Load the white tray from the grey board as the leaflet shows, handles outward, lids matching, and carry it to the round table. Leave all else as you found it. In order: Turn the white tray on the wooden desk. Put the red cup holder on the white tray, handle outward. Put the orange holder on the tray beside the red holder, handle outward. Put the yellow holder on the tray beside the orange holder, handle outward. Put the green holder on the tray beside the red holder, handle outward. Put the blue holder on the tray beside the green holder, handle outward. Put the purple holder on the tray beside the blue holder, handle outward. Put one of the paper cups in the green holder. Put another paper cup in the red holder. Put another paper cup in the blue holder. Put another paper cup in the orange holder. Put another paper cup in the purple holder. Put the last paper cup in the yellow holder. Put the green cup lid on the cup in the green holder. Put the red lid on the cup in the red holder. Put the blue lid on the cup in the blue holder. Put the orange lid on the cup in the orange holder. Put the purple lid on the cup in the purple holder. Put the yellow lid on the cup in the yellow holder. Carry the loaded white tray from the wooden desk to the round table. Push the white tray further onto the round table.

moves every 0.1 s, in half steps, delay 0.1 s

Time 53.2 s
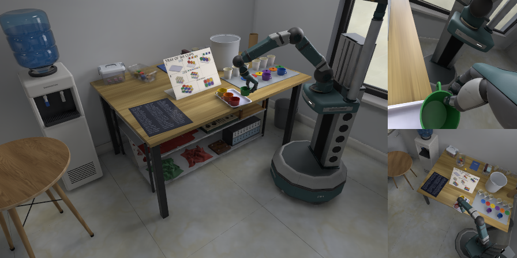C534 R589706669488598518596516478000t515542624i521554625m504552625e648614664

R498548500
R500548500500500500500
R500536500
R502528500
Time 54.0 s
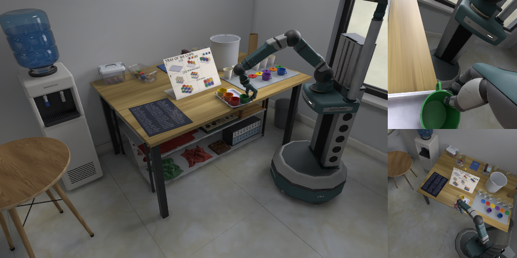C534 R588720669485597517596518479000t515541624i521555625m504552626e644618664

Rt500495500i500505500m500505500
Rt500489500i500511500m500511500
Ri500507500m500509500
Rt500494500i500504500
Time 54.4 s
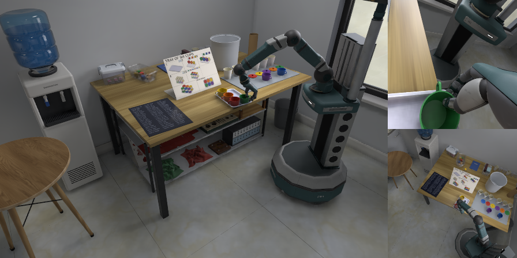C534 R588720669485597517596518479007t515537624i521560625m504557625e644618664

hold
Ri500499500
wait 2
R500478500
R502452502
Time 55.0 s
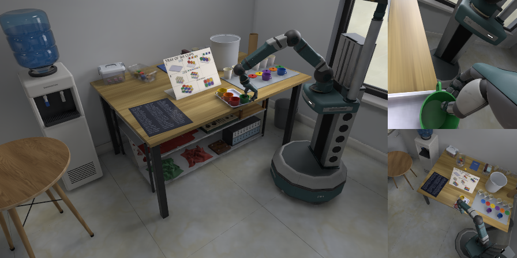C534 R588720669485597517596518479018t515530624i521563625m504564625e644618664

R506428508500502500500
R515420519500506502500
R541444554502516504500
R570474588502528506500t500499500i500501500
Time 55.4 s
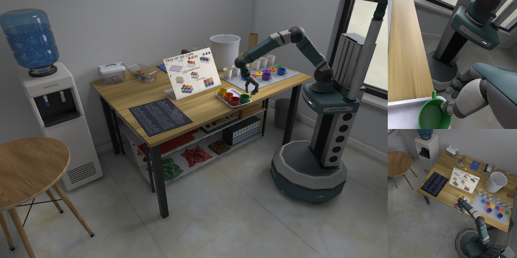C534 R591704672484597518595520476018t515530624i521563625m504564625e653609667

R581492603504536506500
R585498605504540506500m500501500
R585500603504542506500
R582500601504542506500
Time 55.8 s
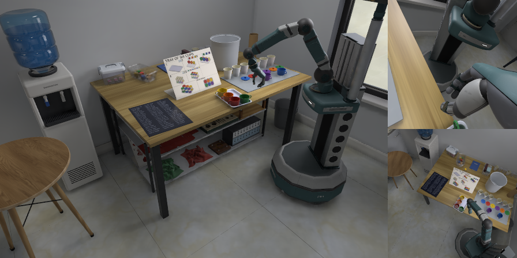C534 R606703693485596523586524455019t515530624i521564625m504564625e664603674

R582500601506544506500
R580500599506546506500t500499500i500501500
R580500599506548504500
R578502599506550504500m500501500
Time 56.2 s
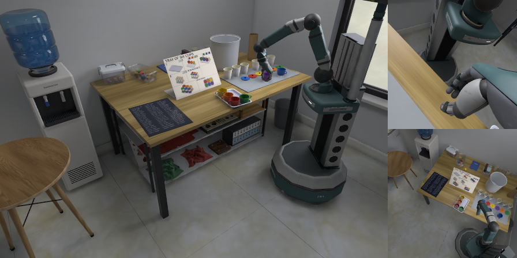C534 R627703719490594531563531429020t515529624i521564625m504565626e678598682

R578502599508550503500
R576500599508548503500t500499500i500501500
R574500602508546503500
R574502602508546503500
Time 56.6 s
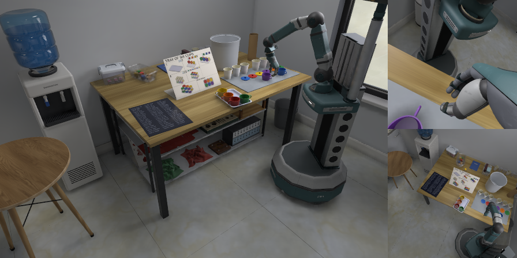C534 R646703742499592538533536413022t515528624i521565625m504565626e684599690

R575502604508544501500
R573500602508542501500m500501500
R564502592508536501500
R555504581508530501500
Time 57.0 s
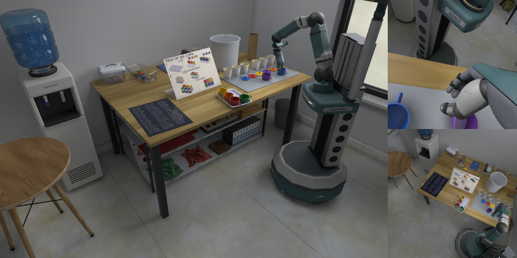C534 R664703765510591541504541409023t515528624i521566625m504566626e688602701

R538512560506522502500
R522518539504514500500
R507514518
R500506506502502500500
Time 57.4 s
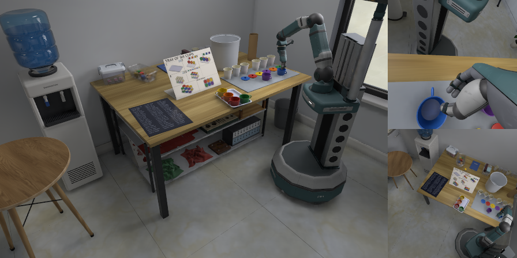C534 R672705776516589542491544410023t515528624i521566625m504566626e689605707

R498500500
hold
hold
hold
R498520500
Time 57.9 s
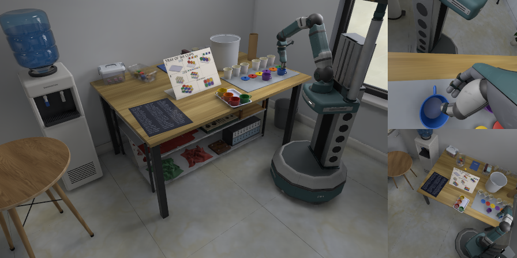C534 R672706777516589542490544411023t515528624i521566625m504566626e689605707

R500540500t500501500m500499500
R500548500i500499500
R500544500
R500536500t500505499i500497499m500498499
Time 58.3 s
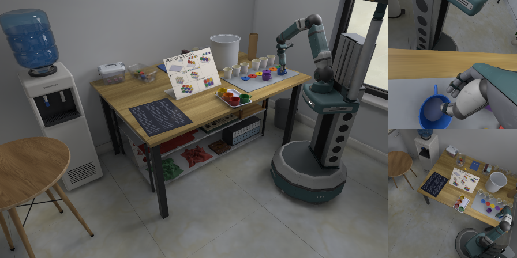C534 R672712777516589542490544411022t515528624i521566625m504566626e688607710

R500526500t500502500i500498500m500497500
R500512500t500505499i500497499m500498499
Rt501509498i500494499m500497499
Rt500501500i500499500m500499500
